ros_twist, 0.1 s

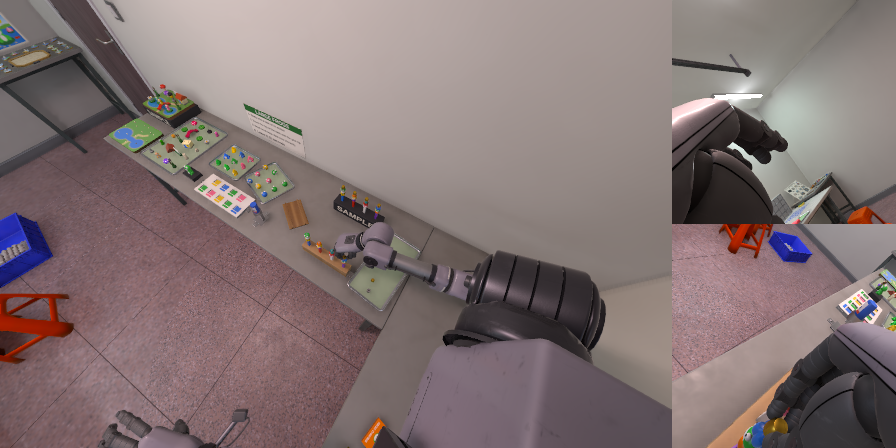R 347 -346 163, -1 0 -100, 95 32 -1, 8, tips 14 35 124, 22 59 125, 5 58 125, -12 42 57, -28 39 51. L 443 257 383, 75 26 -61, -59 -17 -79, 96, tips 15 12 123, 26 -105 124, 5 -106 125, -16 -106 122, -40 -102 103. Base. Camera 197 -56 983, 28 -42 -87, -83 -55 0

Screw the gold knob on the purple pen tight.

right_twist: {linear: {x: -0.007, y: 0.003, z: -0.001}, angular: {x: 0.02, y: -0.04, z: -1.95}}
right_gripper: {position: 0.000}
right_thumb: {thumb_x: 0.000, thumb_y: 0.000, thumb_z: 0.000}
right_index: {index_x: 0.000, index_y: 0.000, index_z: 0.000}
right_middle: {middle_x: 0.000, middle_y: 0.000, middle_z: 0.000}
right_ring: {ring_x: 0.000, ring_y: 0.000, ring_z: 0.000}
right_little: {little_x: 0.000, little_y: 0.000, little_z: 0.000}
left_twist: {linear: {x: 0.000, y: 0.000, z: 0.000}, angular: {x: 0.00, y: 0.00, z: 0.00}}
left_gripper: {position: 0.096}
left_thumb: {thumb_x: 0.000, thumb_y: 0.000, thumb_z: 0.000}
left_index: {index_x: 0.000, index_y: 0.000, index_z: 0.000}
left_middle: {middle_x: 0.000, middle_y: 0.000, middle_z: 0.000}
left_ring: {ring_x: 0.000, ring_y: 0.000, ring_z: 0.000}
left_little: {little_x: 0.000, little_y: 0.000, little_z: 0.000}
cmd_vel: {linear: {x: 0.000, y: 0.000}, angular: {z: 0.00}}
